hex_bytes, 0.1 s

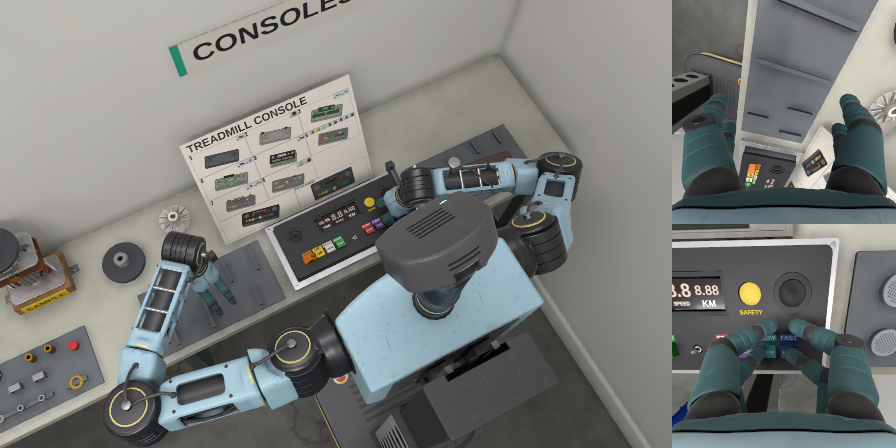R 142 1371 614, -13 97 21, 89 2 45, 11, tips 19 -14 129, 19 13 127, -19 8 128, -19 -30 133. L -289 1303 396, 0 100 0, -68 0 73, 112, tips 19 66 131, 19 -66 131, -19 -66 131, -19 66 131. Base. Camera 1435, 0 92 38, 100 0 0

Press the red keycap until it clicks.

8007F77FE800800800FFF8008887698007677078007627148008836EC809802804800800800000800800800800800800800800800800800800800800800
